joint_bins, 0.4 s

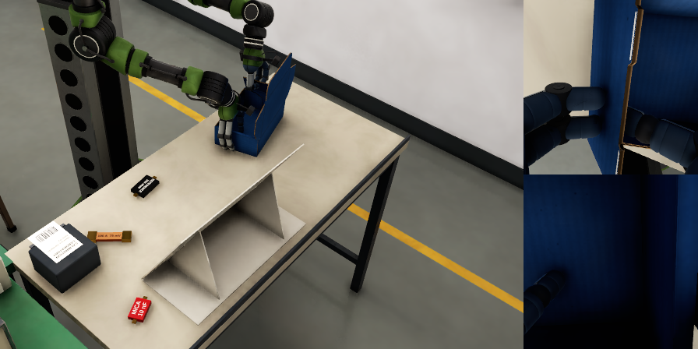R joints -12 -7 85 42 -64 85, 430 -85 819, 18 0 -98, -2 -100 -1, 74, tips 0 -46 146, 12 45 147, -12 46 147. L joints -17 -5 98 30 -79 99, 442 77 904, 14 13 -98, -4 -99 -14, 1, tips 0 6 128, 12 -12 130, -12 -13 129. Torso joints 784. Base. Camera 941 -1391 2012, -22 69 -69, 93 35 5

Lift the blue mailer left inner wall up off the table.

128 128 128 128 128 128 146 128 128 128 128 128 128 128 128 128 187 123 122 170 104 72 1 128 128 128 128 128 128 128 128 128 128 128 128 128
